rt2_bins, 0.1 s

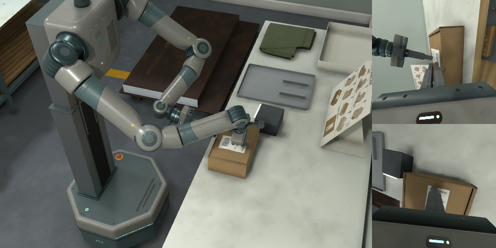R 732 -20 900, 7 37 -93, 2 -93 -37, 0. L 596 -21 917, 96 0 -28, -28 -4 -96, 6. Base. Camera 981 -1274 2290, -27 65 -71, 94 34 -4

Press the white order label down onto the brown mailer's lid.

0 125 128 134 128 128 128 255 128 143 136 117 144 129 239 128 128 128
